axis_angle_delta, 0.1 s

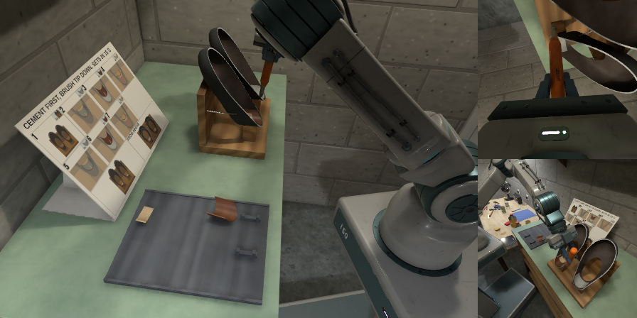R 221 -572 250, -9 -58 -81, 94 -33 13, 25. Camera 501 311 665, -17 -73 -66, -98 19 4

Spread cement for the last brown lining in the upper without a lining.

position: -1.5 -4.0 0.4; rotation: -0.99 0.15 -0.07 7.0; gripper: 0.1
